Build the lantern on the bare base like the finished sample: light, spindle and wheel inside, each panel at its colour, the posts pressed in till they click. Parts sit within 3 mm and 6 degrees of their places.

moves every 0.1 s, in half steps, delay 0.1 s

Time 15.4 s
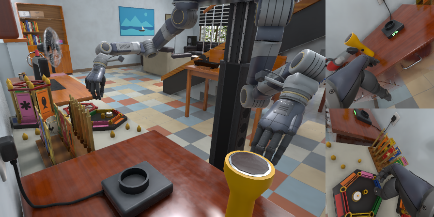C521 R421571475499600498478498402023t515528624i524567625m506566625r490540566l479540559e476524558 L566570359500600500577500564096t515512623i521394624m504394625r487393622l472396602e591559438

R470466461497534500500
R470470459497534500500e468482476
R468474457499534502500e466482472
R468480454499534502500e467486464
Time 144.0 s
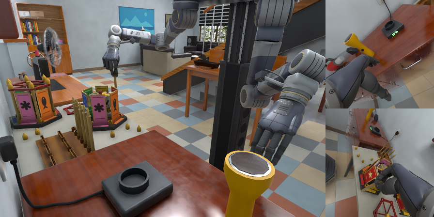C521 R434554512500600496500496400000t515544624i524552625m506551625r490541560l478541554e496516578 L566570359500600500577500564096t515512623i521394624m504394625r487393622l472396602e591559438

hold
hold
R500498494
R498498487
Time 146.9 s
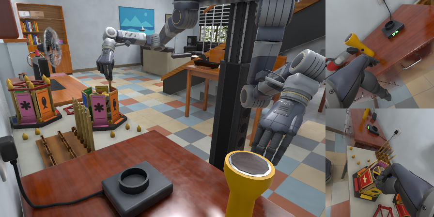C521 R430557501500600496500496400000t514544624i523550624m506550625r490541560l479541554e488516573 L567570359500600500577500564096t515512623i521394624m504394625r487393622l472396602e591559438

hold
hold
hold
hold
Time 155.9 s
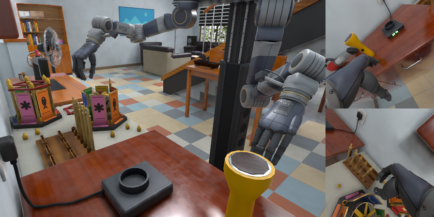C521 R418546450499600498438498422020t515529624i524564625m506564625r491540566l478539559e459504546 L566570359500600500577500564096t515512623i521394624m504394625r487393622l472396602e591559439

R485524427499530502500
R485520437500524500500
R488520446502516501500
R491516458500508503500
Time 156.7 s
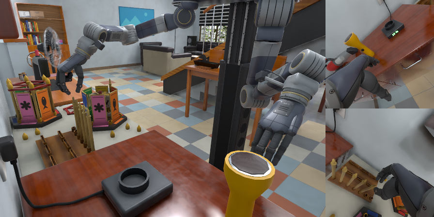C521 R413553431498600498424497436020t515529624i524564625m506564625r491540566l478539559e453505526 L566570359500600500577500564096t515512623i521394624m504394625r487393622l472396602e591559439

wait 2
R503500503
R503510503
R505522504t500504500i500496500m500496500e503508500
R505530504t500505500i500495500m500495500e503508500
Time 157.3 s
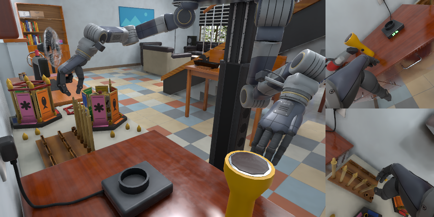C521 R414556432498600498424497436019t515530624i524564625m506564625r491540566l478539559e453506527 L566570359500600500577500564096t515512623i521394624m504394625r487393622l472396602e591559439

R503532503i500495500m500495500
R503526503t500504500i500495500m500495500
R503514500t500504500i500495500m500495500
R502504501t500504500i500495500m500495500
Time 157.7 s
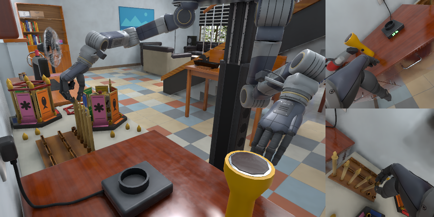C521 R414561432498600498424497436007t515535624i524557626m506557625r491540566l478539559e454509527 L566570359500600500577500564096t515512623i521394624m504394625r487393622l472396602e591559439

Rt500504500i500494500m500495500
Rt500504500i500495500m500495500
Rt500501500i500498500m500499500
Rt500503499i499499499m500499499r499500498l501500499
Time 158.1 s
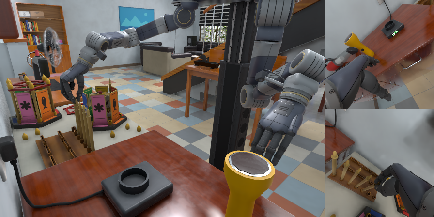C521 R414562432498600498424497436000t516538625i524552626m506553626r491540566l478539559e454509527 L566570359500600500577500564096t515512623i521394624m504394625r487393622l472396602e591559439

Rl501500498
Rt500506498i499497499m500496498r500500497
R503492500t500505499m500496499l500500498
R503482500
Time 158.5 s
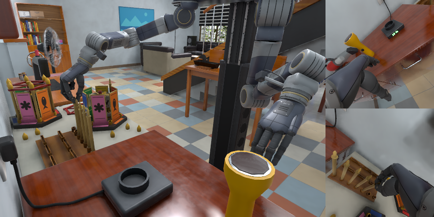C521 R414561432498600498424497436000t516539624i524553626m507553625r490540564l479540557e454509527 L566570359500600500577500564096t515512623i521394624m504394625r487393622l472396602e591559439

R502470501r500501498
R500460503
R497458513
R491460523
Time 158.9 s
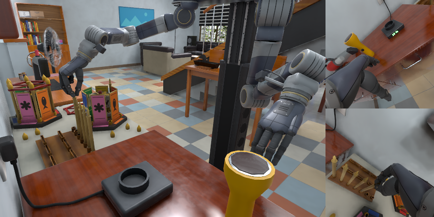C521 R413554433498600498424497436000t516538625i524552626m507552626r490541562l479540556e453506528 L566570359500600500577500564096t515512623i521394624m504394625r487393622l472396602e591559439

R481462541e498474530
R469464558
R459472570
R453482578
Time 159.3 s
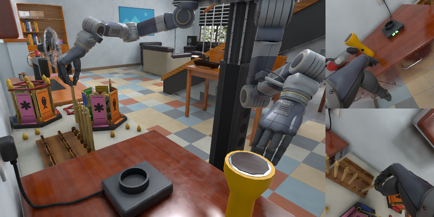C521 R407546445498600498424497436000t516538625i524552626m507552626r490541562l479540556e454502537 L566570359500600500577500564096t515512623i521394624m504394625r487393622l472396602e591559439

R453492581e515496547
R456502583
R462508585
R470514585
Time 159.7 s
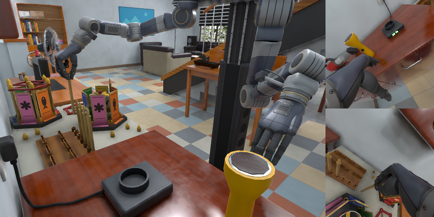C521 R396546463498600498424497435000t516538625i524552626m507552626r490541562l479540556e459503548 L566570359500600500577500564096t515512623i521394624m504394625r487393622l472396602e591559439

R482518587e529512546
R489518587e532510548
R500516587e538516548
R510514584e542514549
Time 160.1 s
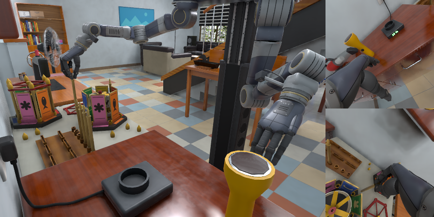C521 R393550480498600498424497436000t516538625i524552626m507552626r490541562l479540556e464505556 L566570360500600500577500564096t515512623i521394624m504394625r487393622l472396602e591559439

R516510577
R520508569
R523504556
R521502547
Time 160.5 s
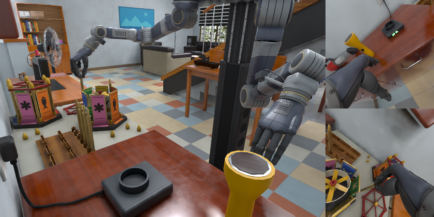C521 R397553498497600498424497436000t516538625i524552626m507552626r490541562l479540556e476509568 L566570360500600500577500564096t515512623i521394624m504394625r487393622l472396602e591559438

R519502537
R516500527
R513500519
R511500512e511498509
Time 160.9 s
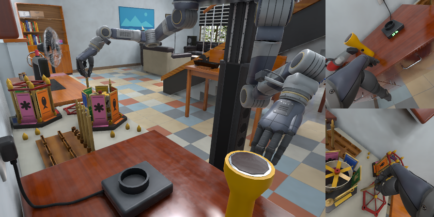C521 R400553505498600498424497436000t516538625i524552626m507552626r490541562l479540556e481511571 L566570360500600500577500564096t515512623i521394624m504394625r487393622l472396602e591559438

R508500506e505494507
R505498504
hold
hold
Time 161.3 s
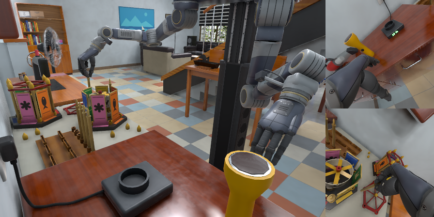C521 R401554506498600498424497436000t516538625i524552626m507552626r490541562l479540556e482510572 L566570360500600500577500564096t515512623i521394624m504394625r487393622l472396602e591559438

hold
hold
hold
R507498495
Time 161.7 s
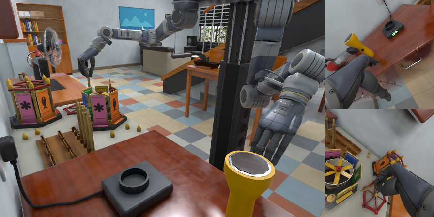C521 R401554506498600498424497436000t516538625i524552626m507552626r490541562l479540556e482510572 L566570360500600500577500564096t515512623i521394624m504394625r487393622l472396602e591559438

R512498489
R519500484
R522500480498500499500
R522500477
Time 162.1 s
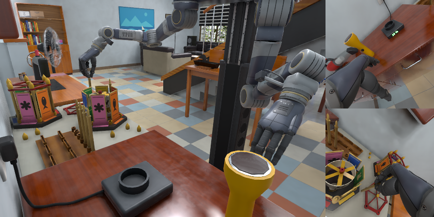C521 R404554502498600498424497436000t516538625i524552626m507552626r490541562l479540556e482511572 L566570360500600500577500564096t515512623i521394624m504394625r487393622l472396602e591559438

R522500477
R520500480498500499500
R516500485
R512502489
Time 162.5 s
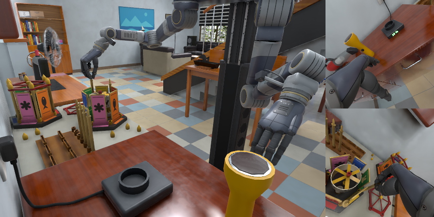C521 R408554498499600497424497436000t516538625i524552626m507552626r490541562l479540556e483512572 L566570359500600500577500564096t515512623i521394624m504394625r487393622l472396602e591559438

R509500492
R507500495
hold
R503502500
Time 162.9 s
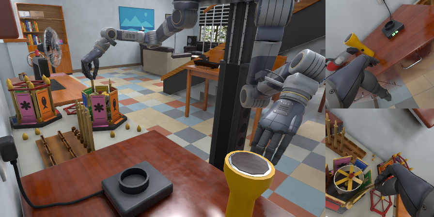C521 R409555497499600497424497436000t516538625i524552626m507552626r490541562l479540556e483512572 L566570359500600500577500564096t515512623i521394624m504394625r487393622l472396602e591559438

R503506500e502500501
R503510500e502500501
R502512501e503504500
R503508503e501504498
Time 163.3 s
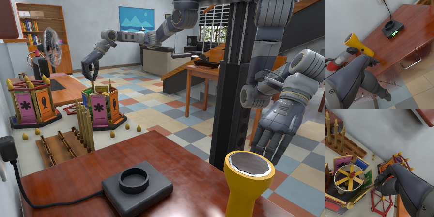C521 R409557497499600497424497436000t516538625i524552626m507552626r490541562l479540556e483513571 L566570359500600500577500564096t515512623i521394624m504394625r487393622l472396602e591559438

hold
R503498500
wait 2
R503502500
R503506500
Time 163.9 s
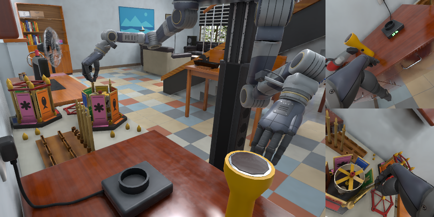C521 R409558497499600497424497436000t516538625i524552626m507552626r490541562l479540556e483513571 L566570360500600500577500564096t515512623i521394624m504394625r487393622l472396602e591559439

R502508501
R502508501
R503508500
R503510500
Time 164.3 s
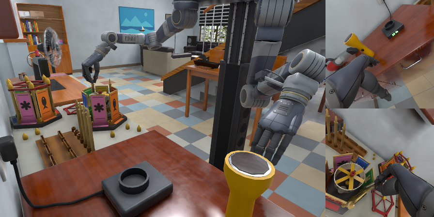C521 R409560497499600497424497436000t516538625i524552626m507552626r490541562l479540556e484514571 L566570359500600500577500564096t515512623i521394624m504394625r487393622l472396602e591559438

R503512500
R503514500
R503518503
R503522503
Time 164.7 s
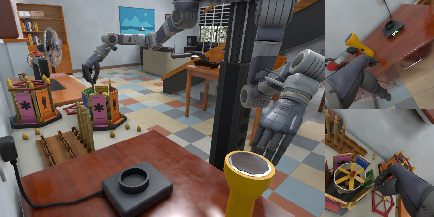C521 R409560497498600496424496436000t515538625i523552626m506550624r490541562l479540556e484515571 L567570359500600500577500564096t515512623i521394624m504394625r487393622l472396602e591559439

R504526501
R504528501
R502500501501500498500
hold
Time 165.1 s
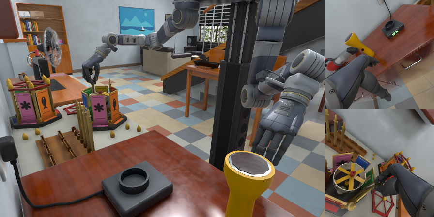C521 R409561497497600497424496436000t515538625i523552625m506550624r490541562l479540556e484515571 L567570359500600500577500564096t515512623i521394624m504394625r487393622l472396602e591559439

R500502500498500499500
R503502503
hold
hold
